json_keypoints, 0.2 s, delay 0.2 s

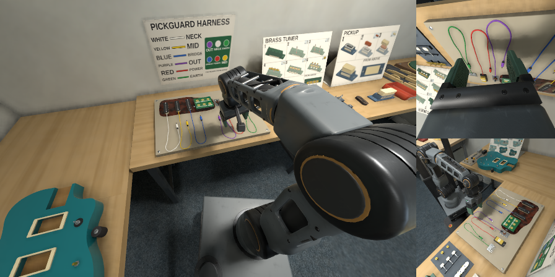R 432 80 90, 21 -18 -96, -32 92 -24, 76. Base. Camera 14 170 493, 61 3 -79, 4 -100 0
{"arm": {"points": [407.2, 101.8, 205.2, 447.7, 36.3, 101.4, 416.6, 124.4, 78.3]}, "base": [0.0, 0.0, 0.000]}

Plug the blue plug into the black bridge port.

{"arm": {"points": [381.3, 140.9, 193.5, 468.8, 88.9, 121.1, 423.0, 118.7, 77.9]}, "base": [0.1, 0.0, 0.000]}
